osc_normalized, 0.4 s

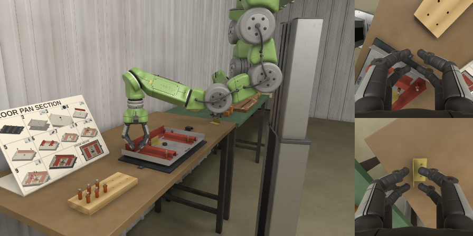R 165 -575 901, 0 0 -100, 67 74 0, 16, tips 19 -16 147, 18 16 146, -18 16 147, -18 -16 146. L 489 201 971, 0 0 -100, 97 26 0, 11, tips 19 13 146, 18 -14 146, -18 -14 146, -18 14 146. Base. Camera 212 1151 1352, 12 -96 -27, -99 -13 2

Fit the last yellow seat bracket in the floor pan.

[-0.001, -0.007, -0.128, 0.005, 0.005, -0.008, 0.75, 0.000, 0.000, 0.000, 0.000, 0.000, 0.000, 0.000, 0.000, 0.000, 0.000, 0.000, 0.000, 0.001, -0.002, 0.000, 0.000, 0.000, 0.000, 0.82, 0.000, 0.000, 0.000, 0.000, 0.000, 0.000, 0.000, 0.000, 0.000, 0.000, 0.000, 0.000, 0.000, 0.000, 0.000]
